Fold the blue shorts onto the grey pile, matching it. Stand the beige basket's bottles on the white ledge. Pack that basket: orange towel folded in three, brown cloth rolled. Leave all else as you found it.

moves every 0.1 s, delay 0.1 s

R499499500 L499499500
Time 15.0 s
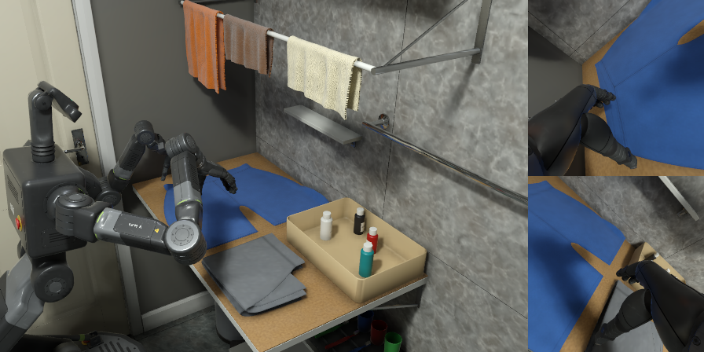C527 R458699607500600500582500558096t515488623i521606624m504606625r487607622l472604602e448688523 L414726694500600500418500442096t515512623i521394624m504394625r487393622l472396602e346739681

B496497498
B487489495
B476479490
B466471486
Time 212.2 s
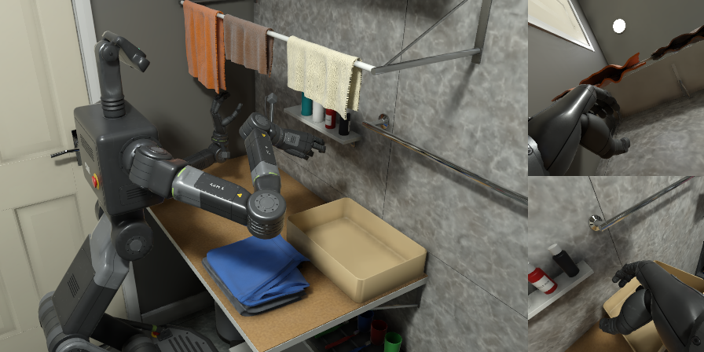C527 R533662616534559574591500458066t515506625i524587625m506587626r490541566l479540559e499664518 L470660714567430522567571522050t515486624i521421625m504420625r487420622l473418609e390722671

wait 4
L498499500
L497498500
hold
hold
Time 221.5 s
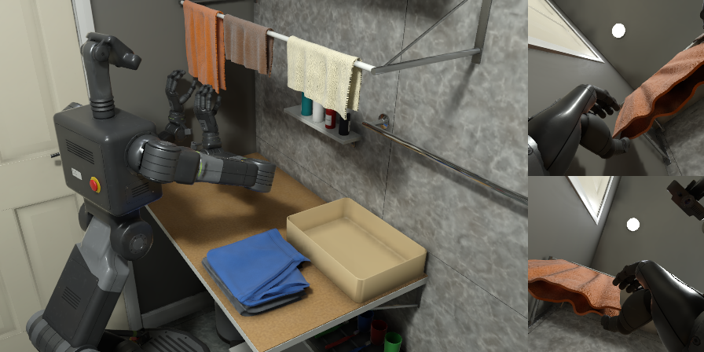C527 R453641683537433564443429459056t515511624i521582626m504583625r488583622l473585609e495678598 L426642731558429541557571541050t515486624i521421625m504420625r487420622l473418609e360717673

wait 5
R500499498 L500499498
hold
hold
hold
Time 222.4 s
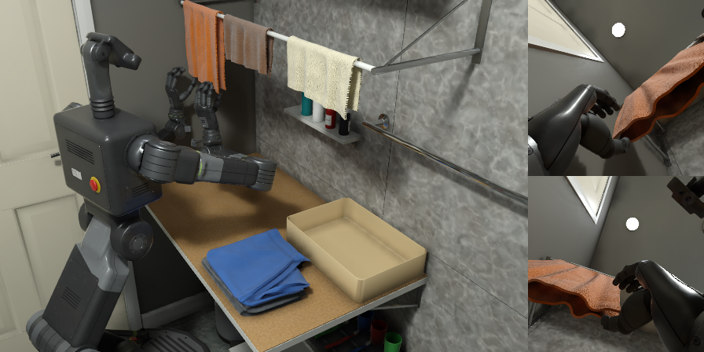C527 R454639683536433564443429458056t515511624i521582626m504583625r488583622l473585609e495678598 L426640731558429541557571541050t515486624i521421625m504420625r487420622l473418609e360717674

R500497499 L500496498
R500495499 L500494498
R500492498 L500491498
R499490498 L500490498
R499490498 L500489498
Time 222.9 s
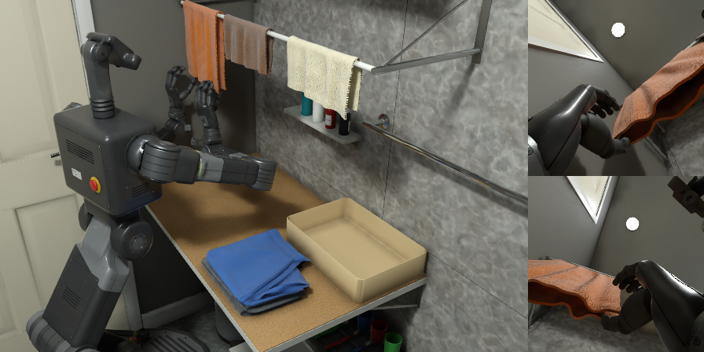C527 R454637683536433564443429458056t515511624i521582626m504583625r488583622l473585609e495677598 L426637731557429541557571541050t515486624i521421625m504420625r487420622l473418609e361716675

R499490498 L499489498
R499492498 L498490498
R499493498 L498492498
hold
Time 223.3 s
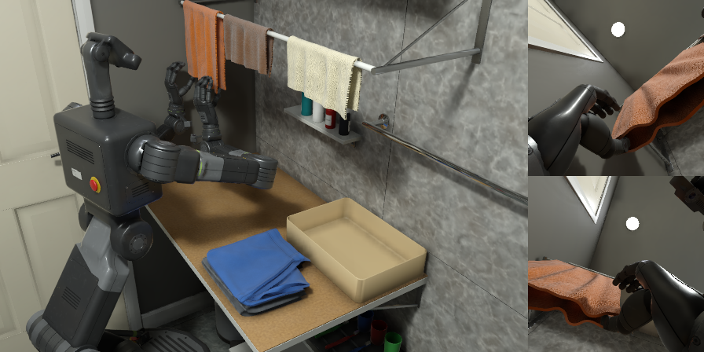C527 R453634683536433564443429458056t515511624i521582626m504583625r488583622l473585609e496675598 L426634731558429541557571541050t515486624i521421625m504420625r487420622l473418609e361716675

hold
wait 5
Rt500503500i500497500m500497500r500497500l500497500 Lt500497500i500503500m500502500r500503500l500502500
Rt500505500i500495500m500495500r500495500l500495500 Lt500495500i500505500m500505500r500505500l500504500
Ri500495500 Li500505500r500505500l500505500
